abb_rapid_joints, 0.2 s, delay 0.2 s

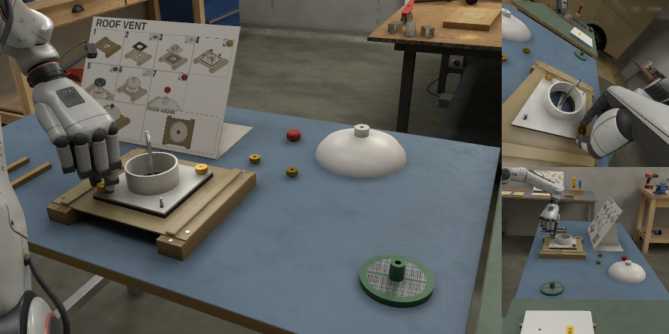R joints -42 35 78 -61 123 109, 505 291 70, 0 0 -100, -29 -96 0, 7, tips 20 47 176, 23 86 179, 9 63 99, -14 59 88, -31 58 79. Torso joints 416. Base. Camera -95 -347 526, 78 42 -47, 46 -89 -4
MoveAbsJ [-42.4,34.5,78.3,-61.0,123.4,108.6], vmax, fine, tool0;
g_MoveTo 6.6;
Set_thumb [19.8,46.8,176.4];
Set_index [23.3,86.4,178.6];
Set_middle [9.2,63.0,98.7];
Set_ring [-14.1,59.4,88.2];
Set_little [-31.0,57.8,79.2];
Set_torso [416.1];
Set_base [0.0,0.0,0.0];

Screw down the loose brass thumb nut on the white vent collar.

MoveAbsJ [-42.4,34.6,78.3,-60.9,123.4,108.7], vmax, fine, tool0;
g_MoveTo 13.3;
Set_thumb [21.3,41.8,176.0];
Set_index [21.1,90.5,178.5];
Set_middle [9.2,62.9,97.9];
Set_ring [-14.1,59.4,88.4];
Set_little [-30.6,57.8,79.1];
Set_base [0.1,0.1,0.0];
